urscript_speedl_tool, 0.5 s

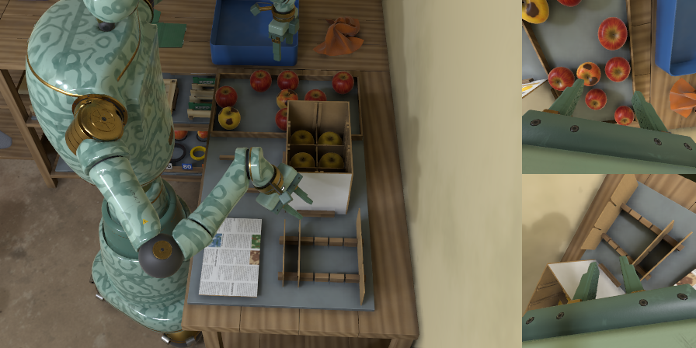R 78 1247 869, 60 80 -2, -57 41 -72, 34. L 44 1249 1466, 1 100 -1, 44 1 90, 76. Base. Camera 1454, -2 79 62, 100 2 0

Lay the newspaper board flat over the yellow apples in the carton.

speedl(in_tool([0.006, 0.197, 0.033, 0.36, 0.31, 0.54]), a=5) # right
rq_move(177) # right
speedl(in_tool([0.000, 0.000, 0.000, 0.00, 0.00, 0.00]), a=5) # left
rq_move(79) # left
set_base([0.000, 0.000, 0.000])
